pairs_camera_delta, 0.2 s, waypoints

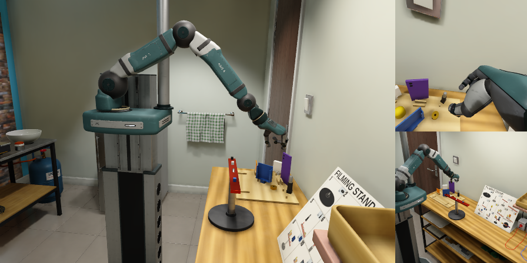R 336 61 1050, 17 83 54, 87 13 -48, 27, tips 15 17 124, 15 75 125, 6 43 74. Base. Camera 511, 2 -98 -21

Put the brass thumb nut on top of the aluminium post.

position x=+4 y=+60 z=+20 rotation rx=+0.5 ry=+0.3 rz=-0.7 grip=+2 thumb thumb_x=+0 thumb_y=-1 thumb_z=+0 index index_x=+0 index_y=+3 index_z=+0 middle middle_x=+0 middle_y=+1 middle_z=+1 | base forward=+0 left=+0 turn_left=+0.0
